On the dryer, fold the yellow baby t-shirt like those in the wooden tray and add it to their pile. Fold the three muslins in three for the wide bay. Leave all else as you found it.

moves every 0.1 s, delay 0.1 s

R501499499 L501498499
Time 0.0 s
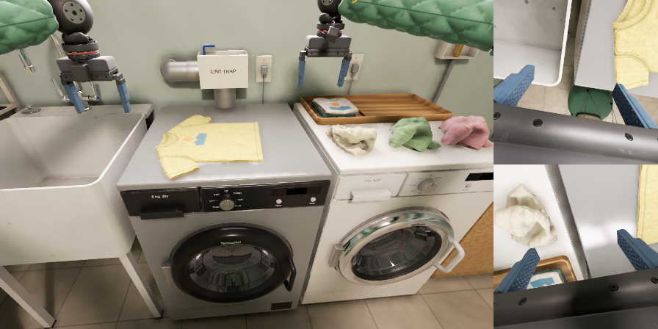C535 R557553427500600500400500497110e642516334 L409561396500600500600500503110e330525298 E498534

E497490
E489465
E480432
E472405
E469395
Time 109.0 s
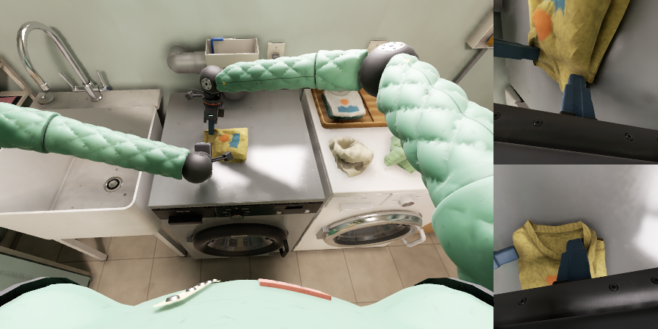C557 R468676402487597478499522597000e584580363 L468676376500571571499571429000e355583331 E500556

R501479498 L501481494
R501476498 L502478492
R502477498 L502480491e498491501
R503482498499500500517 L503485491500500500510e499493502
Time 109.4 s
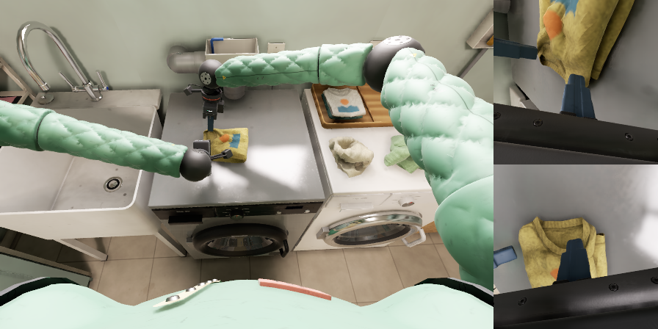C557 R468670402487597478499522598000e585577363 L468670374500571571499571429000e354581331 E500556

R505489499497500499500 L504492492500500500509e502498502
R508494501494499497534 L506498492500500500511e504502503
R512497502492499497500 L508502491
R515497503491499497517 L511504491500500500518
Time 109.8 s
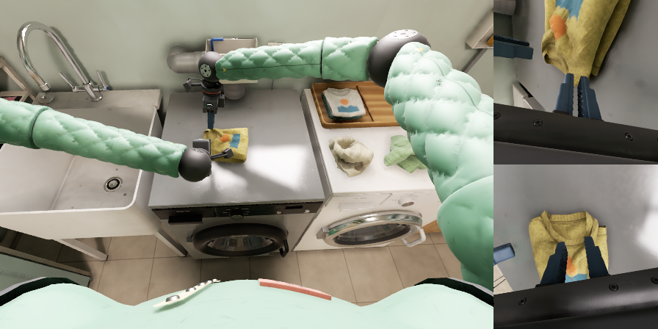C557 R470665402490596472499528596034e585575364 L470667371500571571499571429014e354580332 E500556

R518497505492499497500 L513504491
R519496506492499496517 L515504490500500500508
R519497505492499496500 L516505490
R518497505492499496517 L516505490500500500509
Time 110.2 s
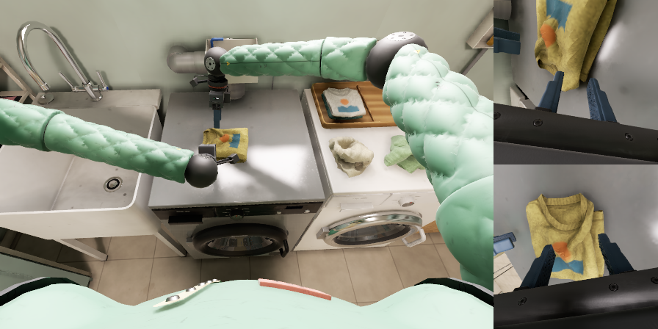C557 R478664405495592461500539592068e585576363 L475669367501571571500571429034e359585334 E500556

R515498503492499497500 L515505491e515508509
R511498501493499497500 L514505492501500500508e515507509
R507502499495499498500 L513505493
R504508498498500499503 L511504493500500500509
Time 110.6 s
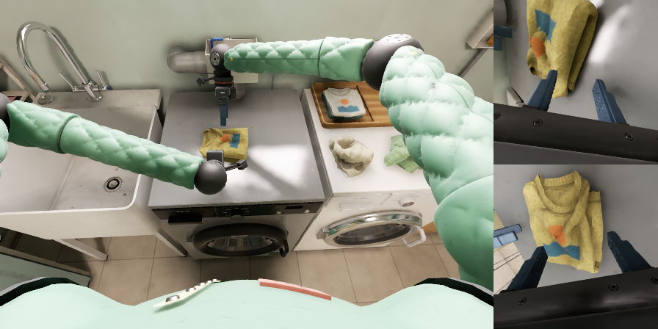C557 R483664406499587451500549587085e583577363 L481672364501570571500571430051e365588338 E500556

R503514497 L508502495
R503516498 L506500497
R503515499
R502512499
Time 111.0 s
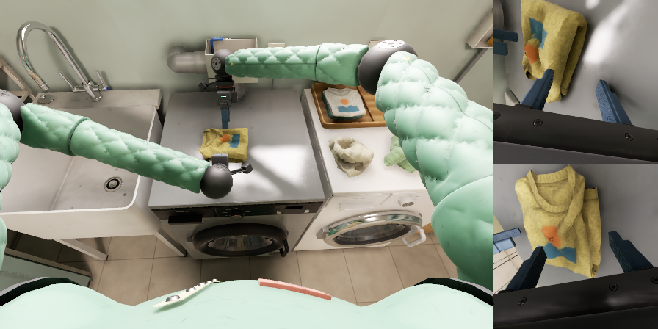C557 R484669406499586450501550586088e582580363 L483673363501570571500571430060e367590339 E500556

R501506498 L501499499
hold
R501498499
hold
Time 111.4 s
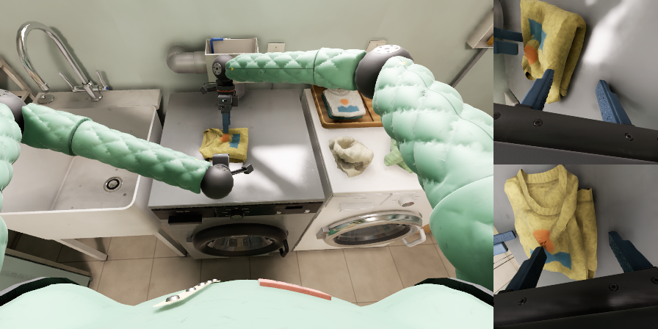C557 R484673405499587450501550587088e581582362 L484673363501570571500571429060e367590339 E500556

R501499499
R501500497 L501499498501500500500
R501502494 L501499497502500500500
R501502492 L501500495503500501500
R501502490e493503501 L501500494503500501500
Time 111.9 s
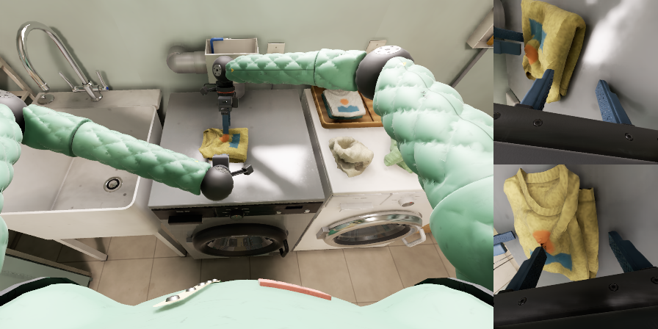C557 R484674404499587450501550587088e582582362 L484673362501569572500572431060e367591338 E500556

R501501489499500500500e496503499 L501500494503500500500
R501499489 L501499494504500500500
R501498488498500500500 L501499495504500500500
R501498488497500500497 L501499496503500500500
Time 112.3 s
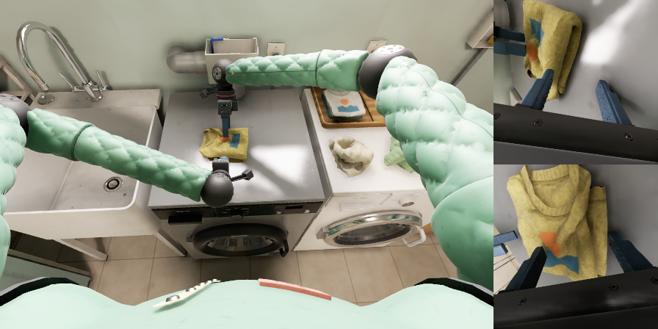C557 R484674400500586449501551586088e584582362 L484673360500565576500576435060e368593338 E500556

R501498488497500500500
R501498488497500500492
R501498488496500500500
R500498488494500500496
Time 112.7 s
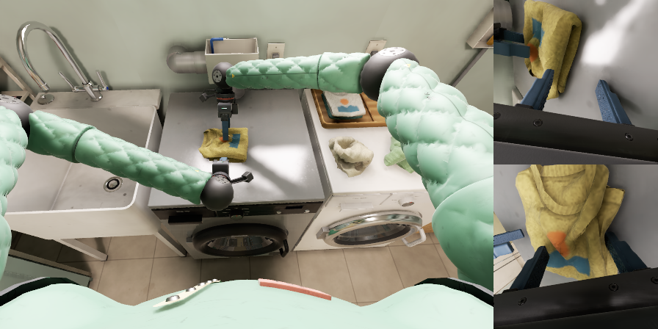C557 R484674395500583445501555583080e585583362 L483674360500564577500577436060e368594338 E500556

R500498488493500500500
R501498488493500500496
R501499488493500500500
R501499487493500500496
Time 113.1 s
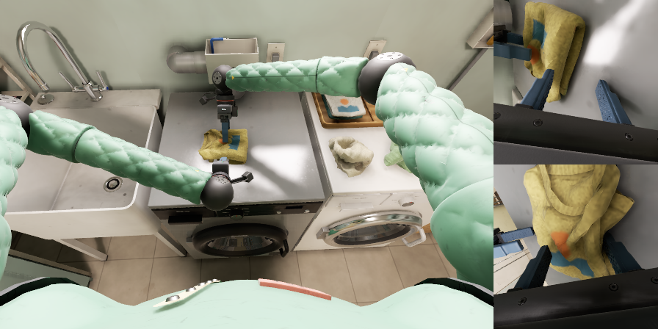C557 R484674392500578438501562578072e584585361 L483674360500564577500577436060e368594338 E500556

R501499488493500501500
R501498489493500501496
R501499490493500500500 L501499500
R501498491493500500495 L501499502
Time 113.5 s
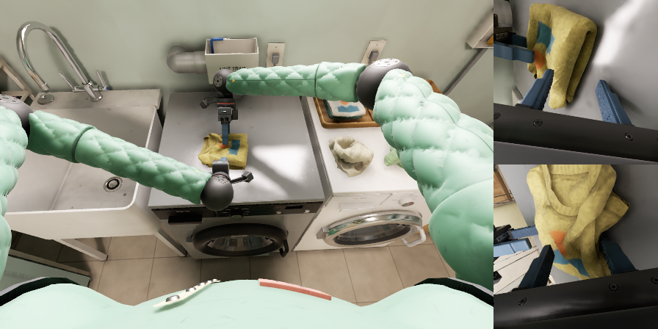C557 R484674387499572430500570572064e584588360 L483674360500564577500577436060e368594338 E500556

R501499493493500500500 L501499504
R501498495493500500500 L501499505
L501499504
L500499503
